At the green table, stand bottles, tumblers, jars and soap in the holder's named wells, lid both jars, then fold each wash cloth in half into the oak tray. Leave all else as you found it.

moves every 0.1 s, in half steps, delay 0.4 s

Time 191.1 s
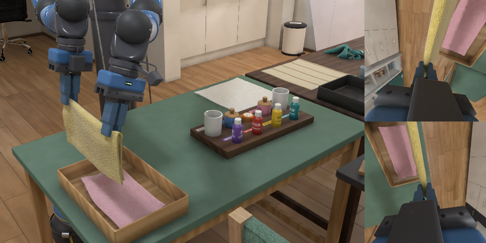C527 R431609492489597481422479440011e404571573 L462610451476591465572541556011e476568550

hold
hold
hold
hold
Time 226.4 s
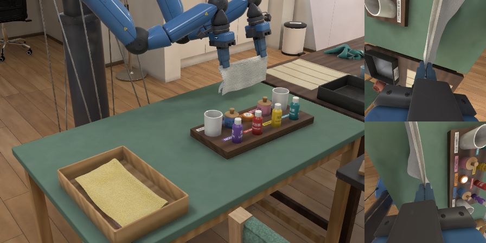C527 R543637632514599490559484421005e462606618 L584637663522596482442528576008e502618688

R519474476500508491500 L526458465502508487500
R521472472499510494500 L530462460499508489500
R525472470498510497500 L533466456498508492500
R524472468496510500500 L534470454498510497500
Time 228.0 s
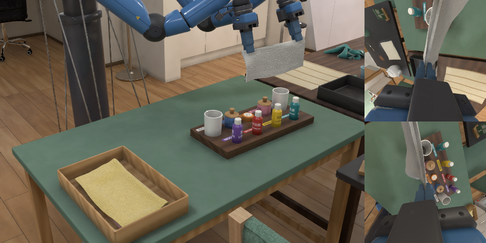C527 R562615608518596479535474410005e479592612 L609611628531591471467539586007e528600670

R526484469497512504500 L533490452498510501500
R526484472497512504500 L531490453498510501500
R524486473497510504500 L527490458498508501500
R520488475499508503500 L523490464497508499500
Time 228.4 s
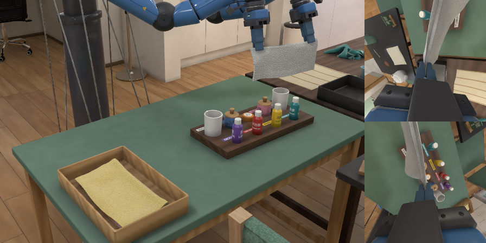C527 R568611601511596475529473408005e487582610 L617609616525591467473539588007e536590665

R517490481500506500500 L520492470499506498500
R514492488500504500500 L517492477499504498500
R509494491500504500500 L512492484499504498500
R505496493 L506494490
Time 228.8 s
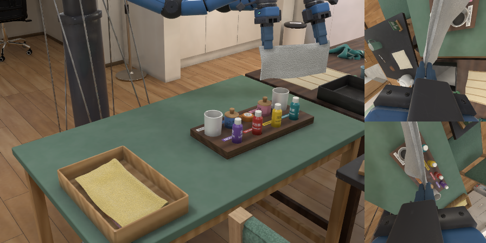C527 R573608595505596473523473407005e494570607 L624608607521591465478540589007e543578660

L503498494
hold
hold
hold
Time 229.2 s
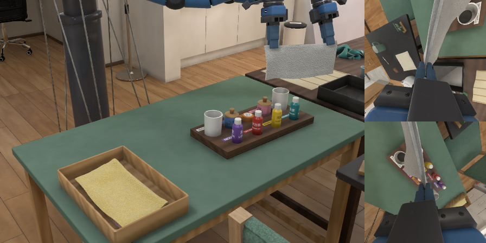C527 R577606591503596473519473406005e497563606 L628606601520591463482541590007e546569657

hold
hold
hold
hold
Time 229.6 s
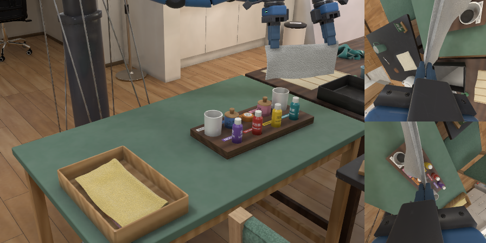C527 R578606590504596473519473406005e497563605 L628606600520591463482541590007e546568656

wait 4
B500500496
B500500488
B500500478
L499498498 B500500470
B500500462
B500500454
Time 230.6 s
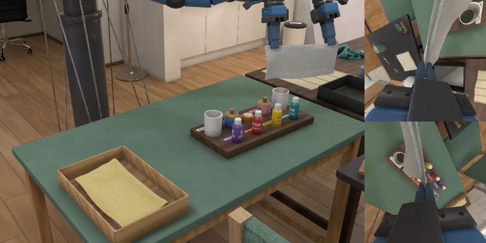C527 R577606590503596473518472406005e497563605 L628606599520591463482541590007e546568656

B500500447
B500500441
B500500435
B500500430
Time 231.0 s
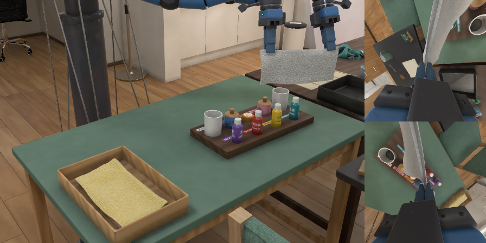C527 R572606579501596472511472405005e491563599 L623606585517591461489541591007e545568645

B500500427
B500500424
B500500421
B500500420
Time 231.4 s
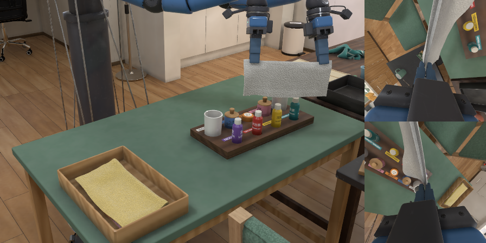C527 R553606551496596473492473404005e479563588 L604606547509591459507541591007e541568624

B500500421
B500500421
B500500423
B500500427
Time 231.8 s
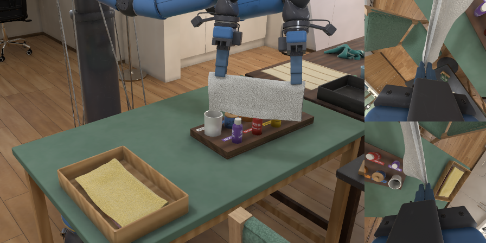C527 R524606524490596475470473409005e461563577 L573606508499591458528541587007e529568597

B500500431
B500500435
B500500441
B500500447
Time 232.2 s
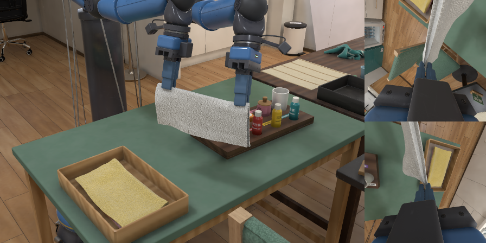C527 R488606504484596478449473419005e439563571 L531606476489591459548541578007e511568574

B500500454
B500500462
B500500471
B500500479
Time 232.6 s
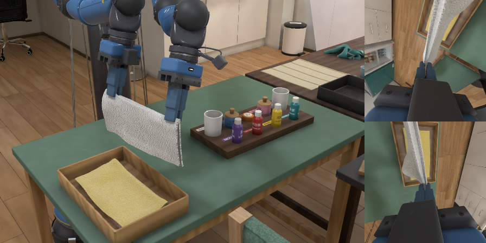C527 R455606495480596482433473431005e421563570 L492606459481591462563541566007e491568558

B500500487
hold
hold
hold
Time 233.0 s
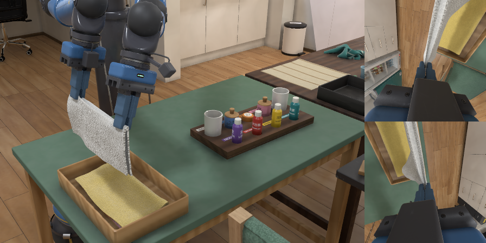C527 R435606492478596484425473439005e410563571 L467606452477591465571541558007e479568551

hold
hold
hold
hold
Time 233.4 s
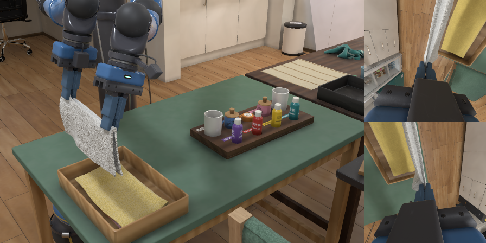C527 R431606492477596485424473441005e408563571 L462606451476591465572541556007e476568550

hold
hold
hold
hold
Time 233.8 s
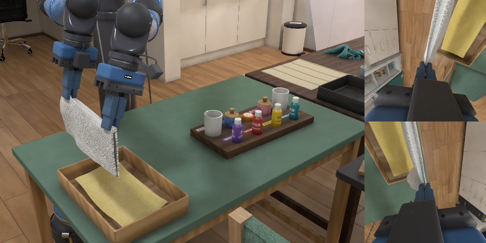C527 R431606492477596485424473441005e408563571 L462606451476591465572541557007e476568550

hold
hold
hold
hold
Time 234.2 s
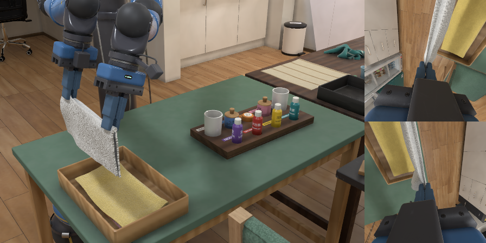C527 R431606492477596485424473441005e408563571 L462606451476591465572541557007e476568550

hold
hold
hold
hold
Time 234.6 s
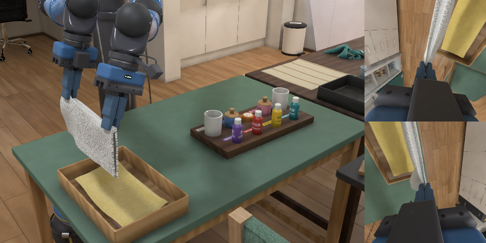C527 R431606492477596485424473441005e408563571 L462606451476591465572541557007e476568550

hold
hold
hold
hold
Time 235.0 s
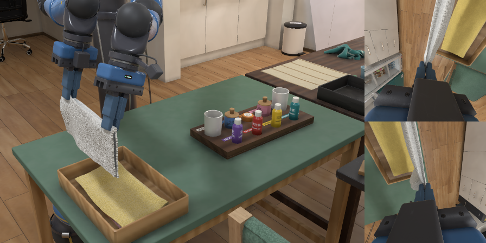C527 R431606492477596485424473441005e408563571 L462606451476591465572541557007e476568550

R500500500 L500500500
R500508500e500510500 L500508500e500508500
R500520502e500524500 L500520500e500522500
R500534502e500538500 L500534502e500536500
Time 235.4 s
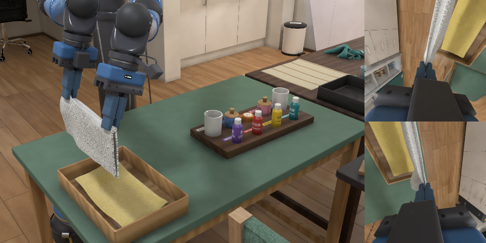C527 R431606492477596485424473441005e408563571 L462606451476591465572541557007e476568550

R500546500e500542500 L500546500e500544502
R500552500e498546500 L500552500e500544502
R500544500e498542500 L500546500e500542500
R500540500e500542500 L500542500e500540500
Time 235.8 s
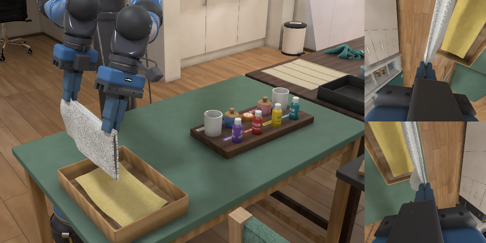C527 R431607492477596485424473441005e408565571 L462608451476591465572541557007e476571550

R500538502e500542500 L500538500e500540500
R498540502e500542500 L500538502e500542500
R500538500e500540500 L500538500e500540500
R500540500e500542500 L500540500e500540500
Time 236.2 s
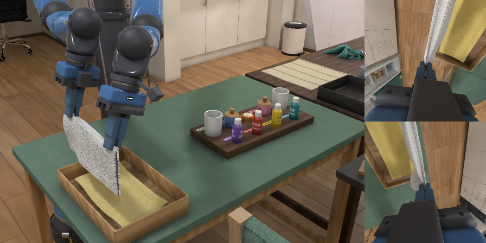C527 R431619492477596485424473441005e408575571 L462619451476591466572541557007e476580550

R500540500e500542500 L500540500e500540500
R500538502e500540500 L500536500e500540500
R500526502e500538498 L500528500e500536498
R500512500e500524498 L500514502e500524498
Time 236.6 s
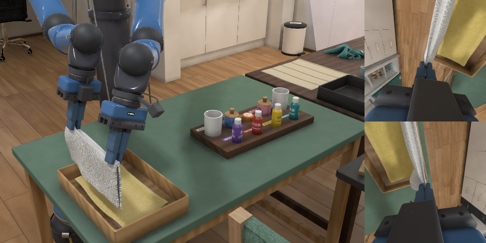C527 R431628492477596485424473441005e408584571 L462629451476591466572541557007e476590550

L500502502
R498500502
hold
hold
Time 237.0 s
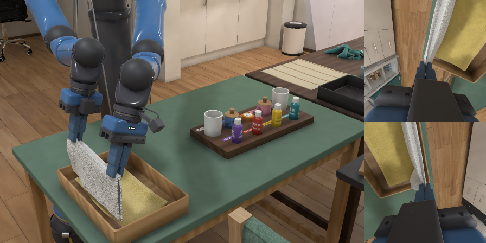C527 R431636492477596485424473441005e408593571 L462637451476591465572541557007e476598550

hold
hold
hold
hold
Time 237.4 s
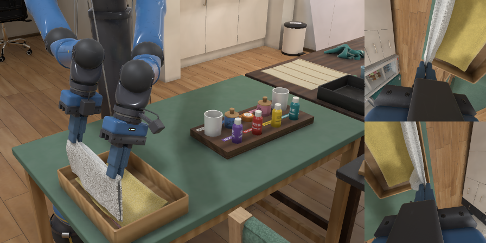C527 R431637492477596485424473441005e408594571 L462637451476591465572541557007e476599550

hold
hold
hold
R496500498500498500500 L500500498500498500500
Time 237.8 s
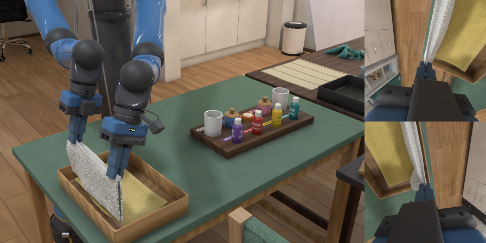C527 R431637492477596485424473441005e408594571 L462637451476591465572541557007e476600550

R492502494500496500500 L498502498500494500500
R487506489500494500500 L498506498498492498500
R485508487500492500500 L498510498498492498500
R489512488500492500500 L500512498498492498500
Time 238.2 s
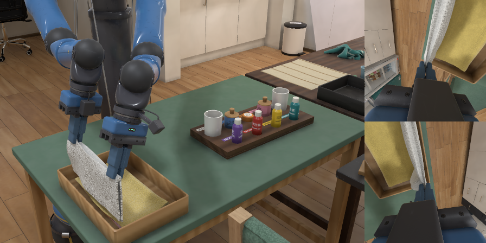C527 R431637492477596485424473441005e408594571 L462637451476591465572541557007e476600550

R494514492500494500500 L502514500498492498500
R502514502 L506514504
R510512510 L512512507500500500500
R519508515 L517510511500502500500
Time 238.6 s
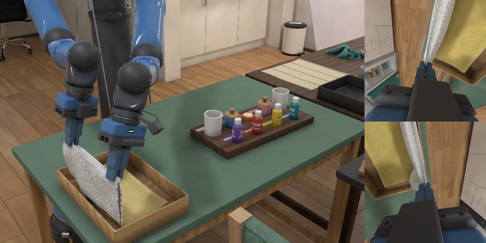C527 R428638490478596484427473437005e407594570 L462638451478591464569541560007e475601551

R521506517502502498500 L519508515500502500500
R521506517 L519504515500502500500
R519506517502502498500 L517504513500504500500
R519506517500502498500 L517506513
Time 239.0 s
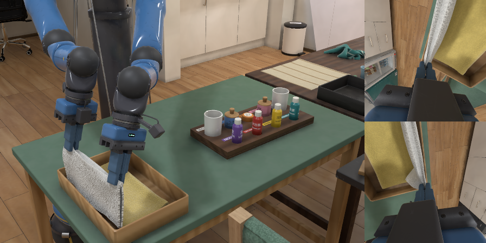C527 R429641490478596483429473435005e406595571 L463642451480590462567541562007e475604552

R521506515500502498500 L517506513500502500500
R521506517500502498500 L517506513502504502500
R521504517500502498500 L519506513
R521506517502502498500 L519508513
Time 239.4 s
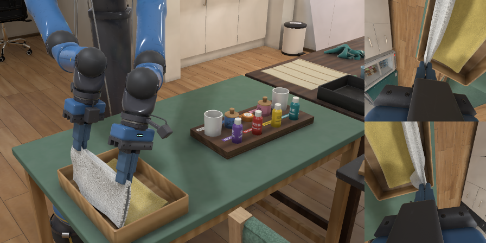C527 R433643493479597484428474436005e408597572 L467643454479591463568541561007e478608554

R519508515502502498500 L517508513500502500500
R519510515500502498500 L517508513500504500500
R519510515500502498500 L517510513
R519510515502502498500 L517510513500502500500
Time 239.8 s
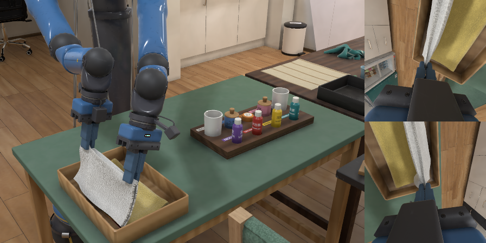C527 R438644497481597484426475437005e410599575 L471645457478591464569541560007e480610556

R519510515502502498500 L517512513500502500500
R519512515500502498500 L517512511
R519514515500502498500 L516512511500502500500
R517514515500502498500 L515514511
